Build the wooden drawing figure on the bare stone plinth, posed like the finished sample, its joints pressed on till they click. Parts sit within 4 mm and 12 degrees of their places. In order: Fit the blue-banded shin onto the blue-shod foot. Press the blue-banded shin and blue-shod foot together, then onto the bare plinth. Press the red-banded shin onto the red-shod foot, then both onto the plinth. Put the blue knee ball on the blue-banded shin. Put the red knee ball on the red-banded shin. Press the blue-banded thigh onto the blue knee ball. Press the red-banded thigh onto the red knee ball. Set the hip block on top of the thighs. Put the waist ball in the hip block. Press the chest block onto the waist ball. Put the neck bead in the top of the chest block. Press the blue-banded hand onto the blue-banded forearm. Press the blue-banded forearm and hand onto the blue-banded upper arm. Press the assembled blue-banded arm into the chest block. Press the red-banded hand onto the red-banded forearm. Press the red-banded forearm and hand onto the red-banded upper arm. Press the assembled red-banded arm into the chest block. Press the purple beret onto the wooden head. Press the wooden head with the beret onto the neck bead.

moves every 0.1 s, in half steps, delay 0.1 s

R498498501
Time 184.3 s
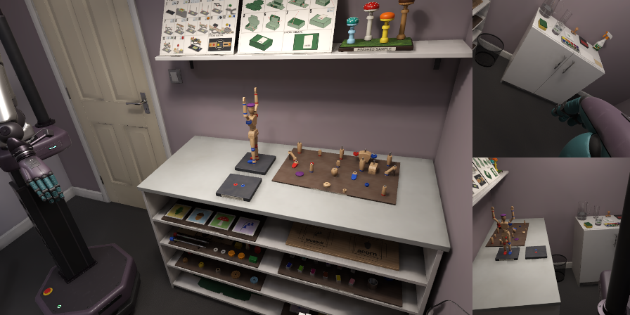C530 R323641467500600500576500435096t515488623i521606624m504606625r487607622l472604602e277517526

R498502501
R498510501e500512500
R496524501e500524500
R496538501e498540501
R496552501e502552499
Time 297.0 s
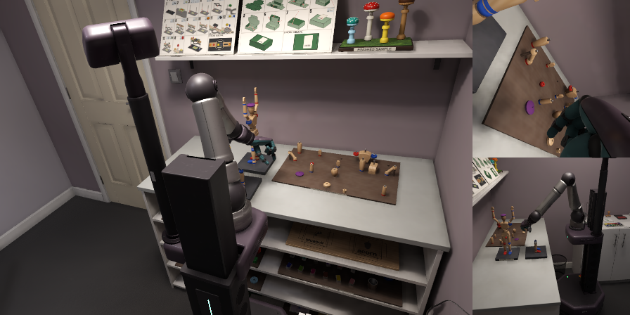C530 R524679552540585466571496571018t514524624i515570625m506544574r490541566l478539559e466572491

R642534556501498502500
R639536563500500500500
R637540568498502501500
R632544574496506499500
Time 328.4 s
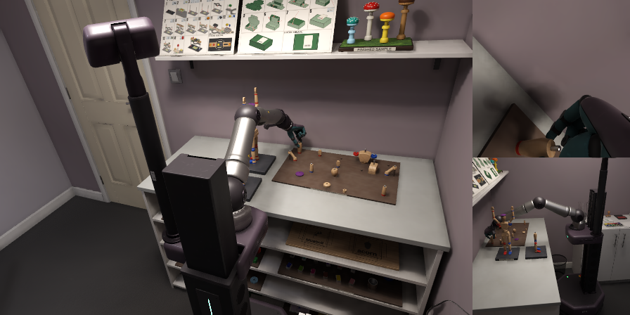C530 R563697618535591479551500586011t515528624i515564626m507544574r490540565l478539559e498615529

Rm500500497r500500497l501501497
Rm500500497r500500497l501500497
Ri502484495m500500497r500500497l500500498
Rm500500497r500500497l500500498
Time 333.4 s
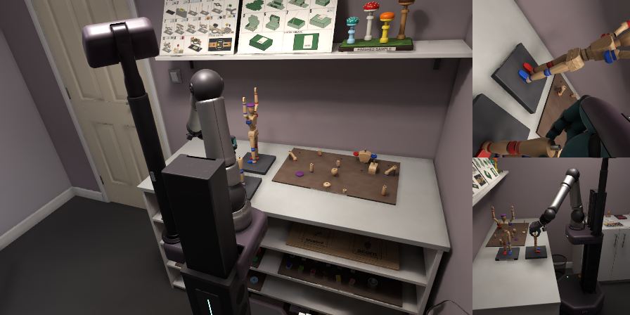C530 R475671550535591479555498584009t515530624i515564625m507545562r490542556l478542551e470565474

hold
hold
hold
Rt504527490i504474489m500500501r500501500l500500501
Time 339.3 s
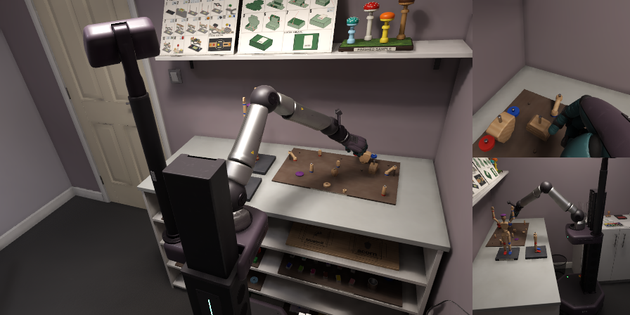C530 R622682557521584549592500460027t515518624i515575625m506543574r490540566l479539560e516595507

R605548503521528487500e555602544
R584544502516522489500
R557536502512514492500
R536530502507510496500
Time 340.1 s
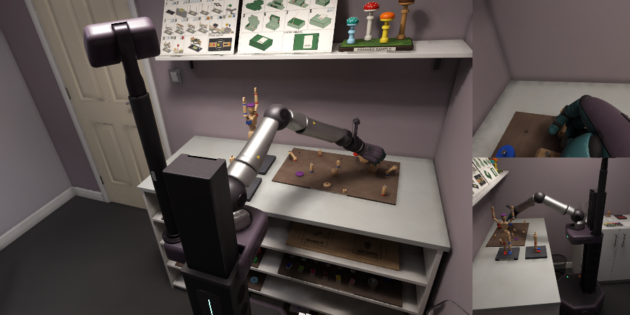C530 R639692558535576555585500447027t515518624i515575625m506543574r490540566l479539560e524612515

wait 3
R498498499
hold
hold
R498508499
R498520499
R498534499
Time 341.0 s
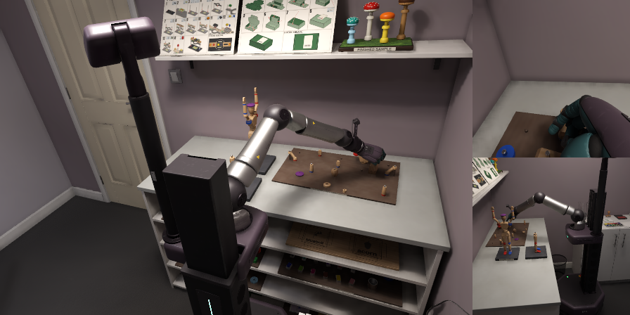C530 R639693558535576554584500447027t515518624i515575625m506543574r490540566l479539560e524613515

R499542498
R500544500500500500500
R499544498
R498536499
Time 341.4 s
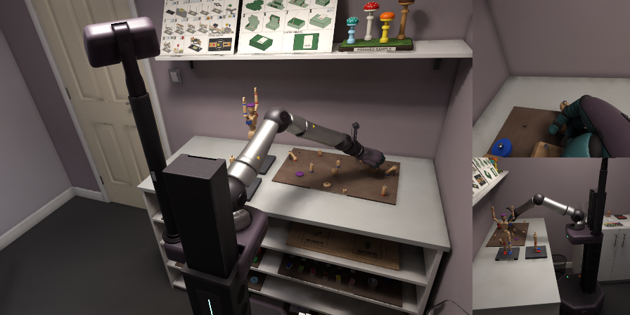C530 R639698558535577554585500447027t515518624i515575625m506543574r490540566l479539560e525618517

R499528498
hold
R500508500
hold
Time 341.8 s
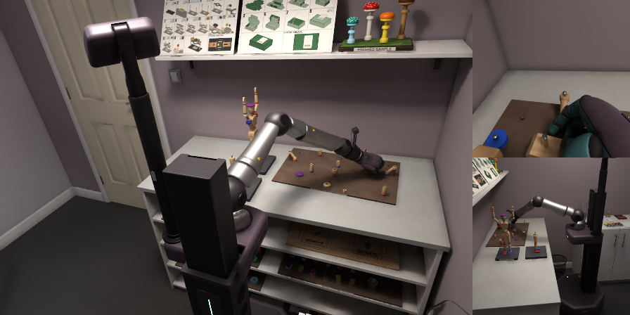C530 R639703558535577554584500446027t515518624i515575625m506543574r490540566l479539560e525620518

Rt500505500i500495500
hold
Rt500505500i500495500
Rt500504500i500495500
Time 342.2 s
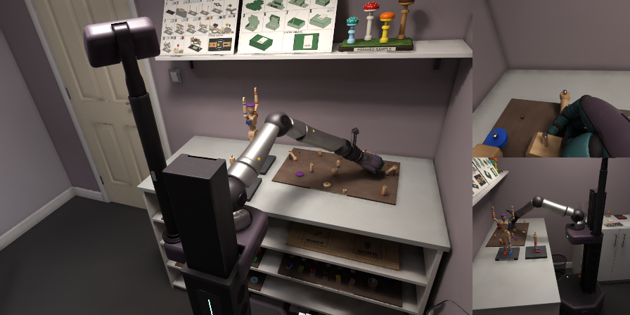C530 R639703559535577554584500446020t515522624i515571625m506543574r490540566l479539560e525621518

Rt500504500i500495500
Rt500504500i500495500
Rt500502499i500497499
Rt501508498i501491498m500500498r500501498l500500498
Rt501515496i502485495m500500497r500500497l500500497
Rt501517496i502484495m500500497
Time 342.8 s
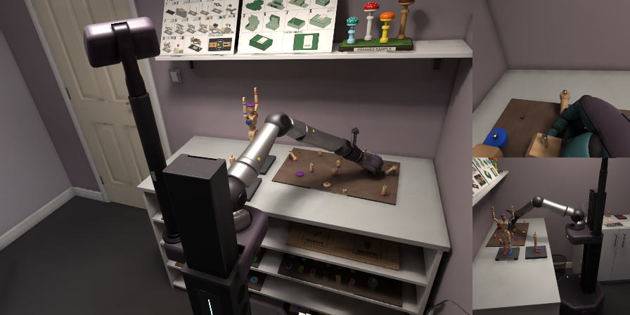C530 R639703559535577554584500446015t515525624i515567625m506544572r490540564l479539558e525621518

Rt501517496i502484495m500500497r500500497l501500497
Rm500500497r500500497
Rm500500497l501501498
Rm500500497r500500497l500500498
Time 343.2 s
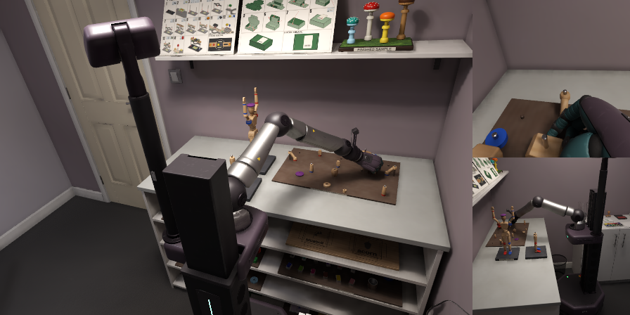C530 R639703559535577554584500446015t515525624i515566625m506544568r491540561l479539555e525621518

hold
Rm500500497r499500497l500500498
hold
R499496498m500500497r500501498
R499488498m500501498l500501499
R495476497
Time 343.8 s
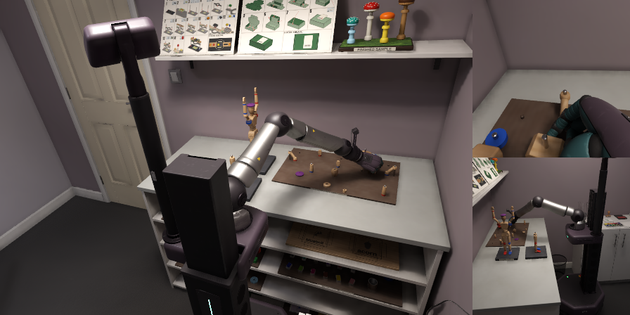C530 R639703559535577554584500446015t515525624i515566625m507544563r491541557l479540552e525620518

R479460494500496500500m500501499r499501499l500501499
R458448491500490500500
R426438488500482500500
R397436484500474500500r500502499l500501499
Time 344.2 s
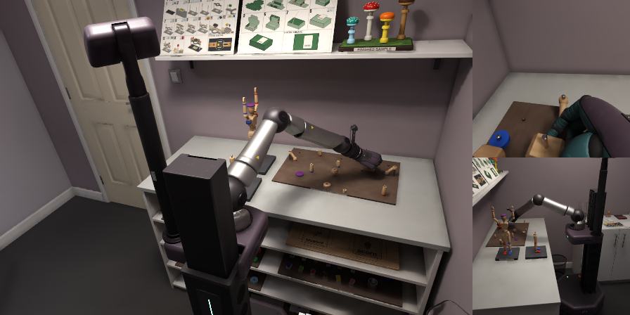C530 R635697557533577555586500450015t515525624i515566625m506545563r490541557l478541551e522613517

R374436483500468500500
R361440480498462501500
R355444482499460502500
R355446482499458502500
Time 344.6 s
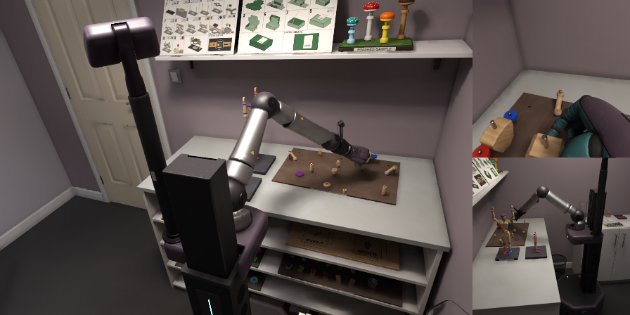C530 R613686554521577560595500468015t515525624i515566625m506545563r490543556l478542550e511595510

R354450485501456502500e445398418
R354450485500456500500e446408416
R352452485500454500500e449416411
R350454486500454500500
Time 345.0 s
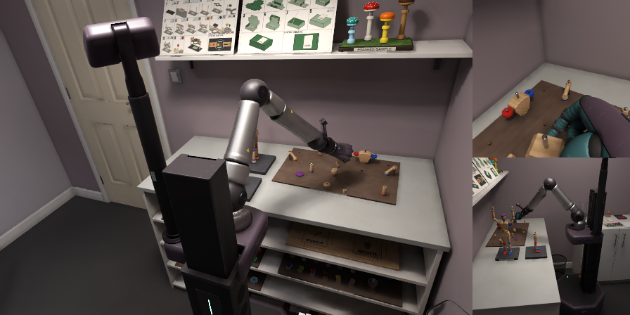C530 R590679552507577563599499490015t515525624i515566625m506545563r490543556l478542550e503580498

R350454488500452500500
R351454489501452502500
R353454489501452502500
R354454491500452500500
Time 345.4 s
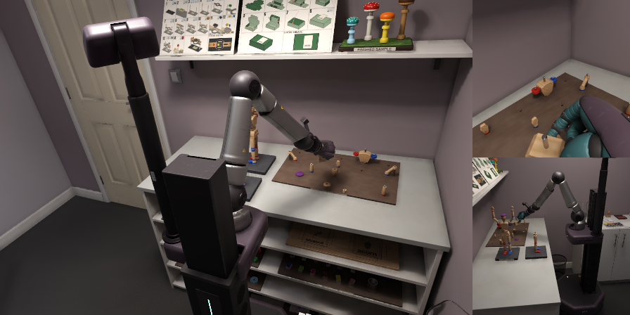C530 R570673550493577564599500511015t515525624i515566625m506545563r490543556l478542550e497570482

R354456491500450500500
R352456493500450500500
R352458493500448500500
R352458493500448500500
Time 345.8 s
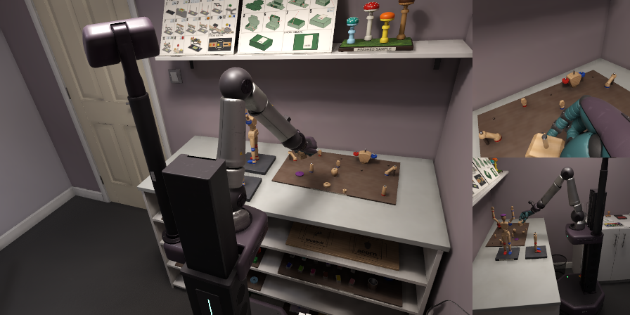C530 R548667549478577560593499536015t515525624i515566625m507545563r490543556l478542550e490564467

R353458495500448500500
R353458497501448502500
R354460499499448502500
R354460499499448502500
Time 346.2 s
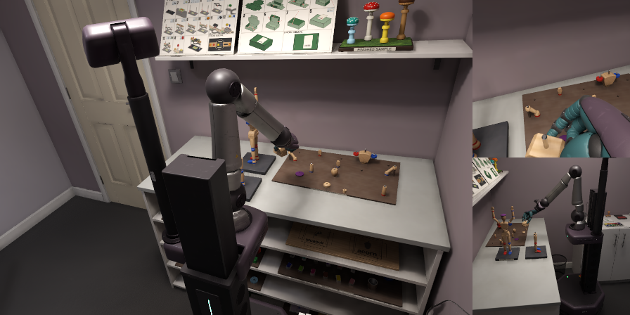C530 R525660548463577552581499559015t515525624i515566625m506545563r490543556l478542550e481561456

R354460501500448500500
R354460501500446500500
R353462503500446500500
R358466506501448502500
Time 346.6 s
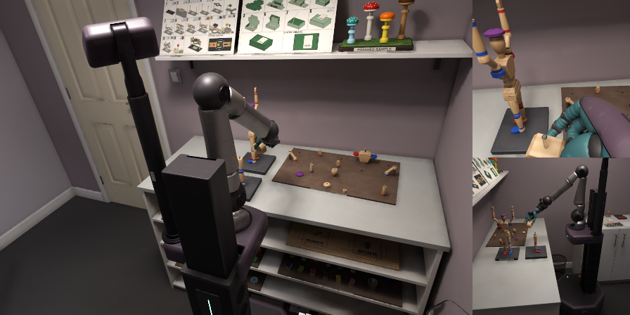C530 R502655547450577540562499579015t515525624i515566625m506545563r490543556l478542550e474561447

R375474507501454502500
R398482507501464502500
R426494505500474500500
R449500504500482500500
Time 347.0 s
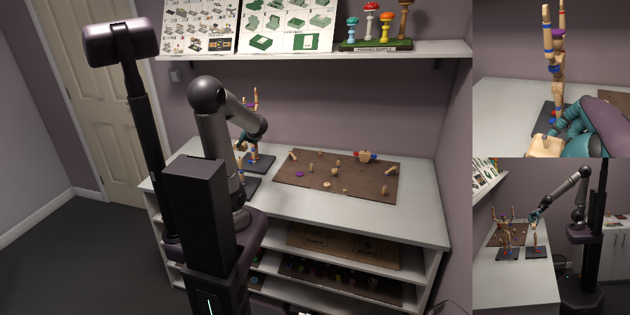C530 R483651548442577527543500590015t515525624i515566625m507545563r490543556l478542550e473562444

R471504502
hold
hold
hold
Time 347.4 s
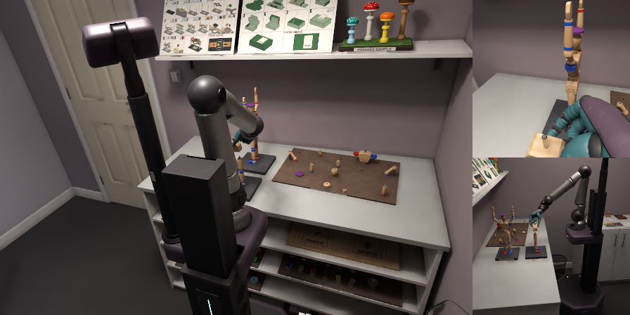C530 R481652548441577526540500592015t515525624i515566625m507545563r490543556l478542550e473562444

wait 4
R502500499
hold
hold
hold
R502508499
R504516501499500502500
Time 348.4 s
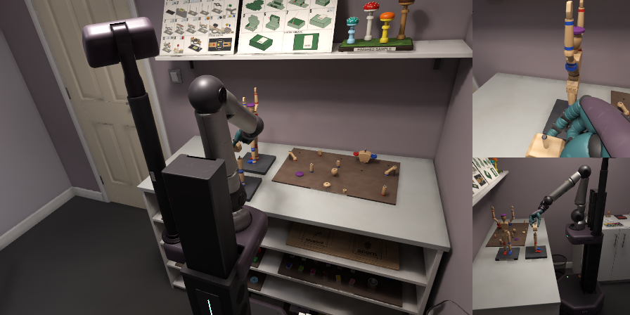C530 R481652548441577526540500592015t515525624i515566625m507545563r490543556l478542550e473561445

R504526501
R504530501499498502500
R504528501
R502524501499498502500
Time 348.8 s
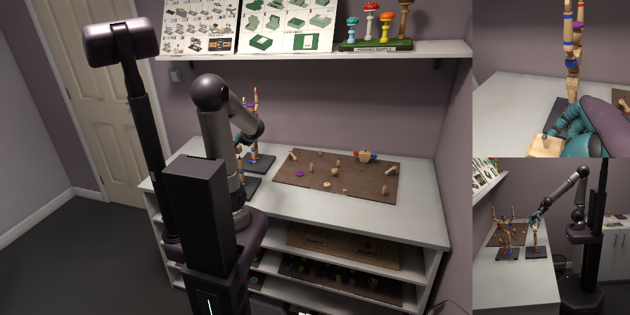C530 R481656548440576525539501592015t515525624i515566625m506545563r490543556l478542550e476561449

R502520499
R502516499501500502500
R501512498
R501510498
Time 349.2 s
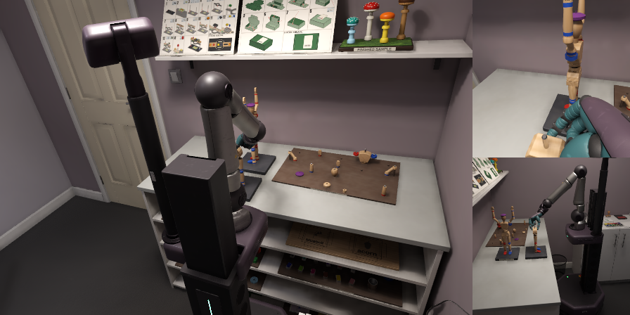C530 R481659549440576524539501592015t515525624i515566625m507545563r490543556l478542550e478561452

hold
hold
Rt502518495i502485496
hold
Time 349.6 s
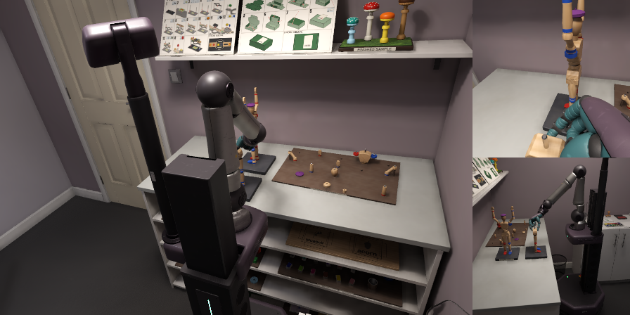C530 R481660549440576525539501592015t515525624i515566625m506545563r490543556l478542550e478561452

hold
R499504498
R499510498
R499514498
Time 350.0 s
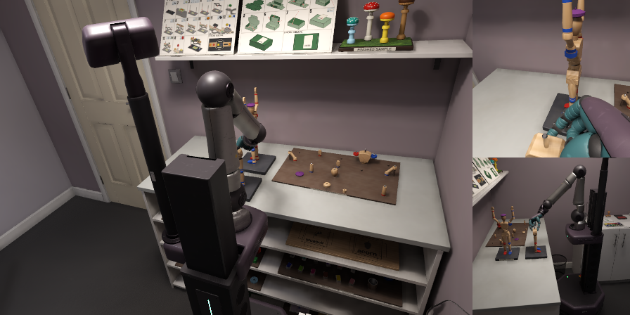C530 R481661549440576524539501592015t515526624i515567625m507545563r490543556l478542550e478561453

R500512500t501513497i502488497
R502508499t501504499i501496499
Rt500499500i500501500
R501502498t500497500i500503500
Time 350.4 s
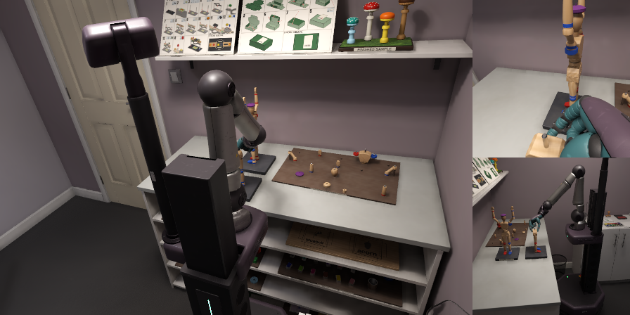C530 R481662549440576524539501592017t515524624i515568625m507545563r490543556l478542550e479561454

Rt500495500i500505500
Rt500495500i500506500m500499505r500498504l500499503
Ri500504500m500499506r500499504
Rt500499500m500500506r500498507l501498506
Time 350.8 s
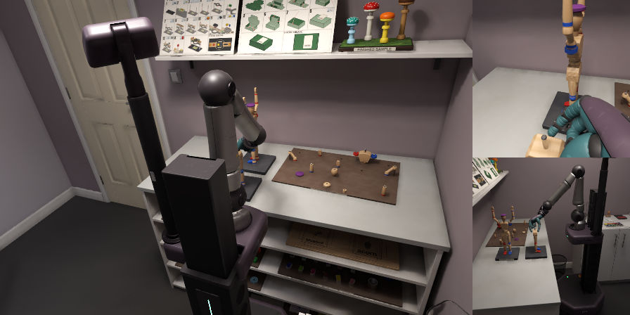C530 R481663549440576525539501592024t515520624i515574625m507544565r490542558l478541552e479561454

Rm500500506l501499503
Rm500500505r500500504
Rr500500502l500500502
Rm500500502r500500502
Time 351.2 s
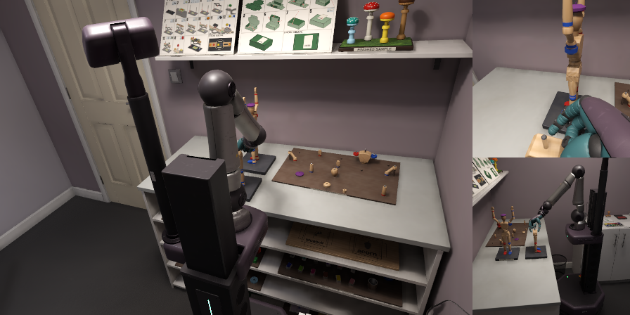C530 R481663549440576525539501592025t515519624i515575625m507544573r490541564l478540557e479561454

hold
Rr500500502l500500502
hold
R501498498
R505490496499500498500l501500501
R511480495
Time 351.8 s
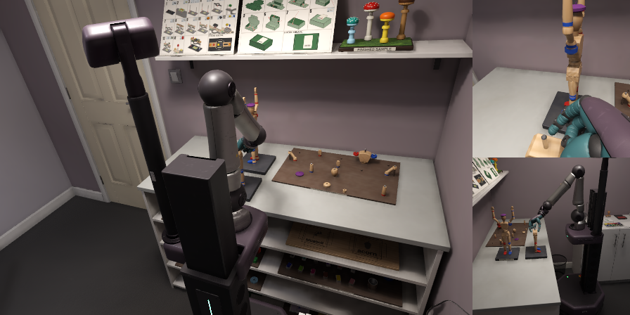C530 R481662548440576524539501592025t515519624i515575625m507544574r490541566l478539559e479561454

R527470492498496492500
R546468487494490487500
R575478480492484479500
R600494477490476472500t500498500i500501500
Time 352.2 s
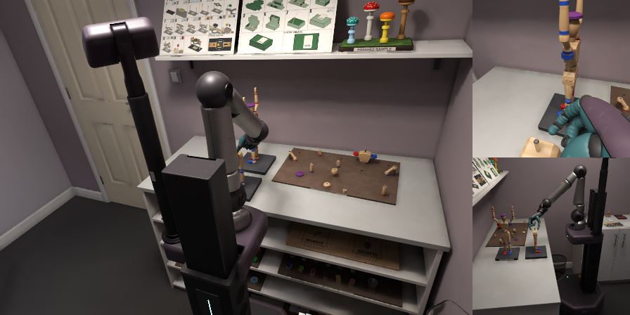C530 R487658547443580521535501594025t515519624i515575625m507544574r490541567l479539560e477561451

R620512475489472468500
R628526475489468464500
R631536478491468463500
R631544478493466462500
